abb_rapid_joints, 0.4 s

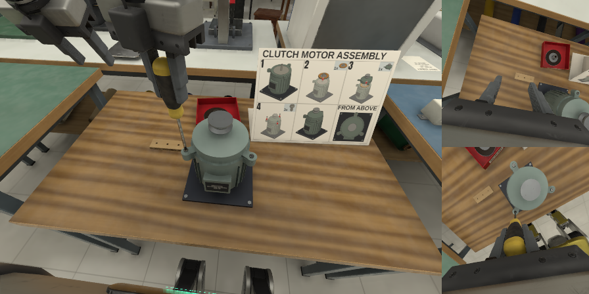R joints 135 -9 -110 78 -40 79 93, 352 114 328, 0 0 -100, -32 -95 0, 29. L joints 108 68 -85 109 -93 90 43, 468 320 318, 40 2 -91, 3 -100 0, 56. Torso joints 362. Base. Head 6 51. Camera 115 8 489, 63 7 -78, 11 -99 0
T_ROB_R: MoveAbsJ [135.0,-8.8,-109.5,78.4,-39.9,78.8,92.6], vmax, fine, tool0;
T_ROB_R: g_MoveTo 29.0;
T_ROB_L: MoveAbsJ [108.1,68.0,-85.5,109.2,-93.0,90.5,42.5], vmax, fine, tool0;
T_ROB_L: g_MoveTo 56.4;
Set_torso [361.7];
Set_base [0.0,0.0,0.0];
Set_head [6.2,50.9];

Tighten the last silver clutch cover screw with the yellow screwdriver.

T_ROB_R: MoveAbsJ [139.4,-10.1,-113.7,77.8,-33.6,77.1,117.6], vmax, fine, tool0;
T_ROB_R: g_MoveTo 0.5;
T_ROB_L: MoveAbsJ [108.1,68.0,-85.5,109.2,-93.0,90.5,42.6], vmax, fine, tool0;
Set_base [-0.1,0.0,0.0];
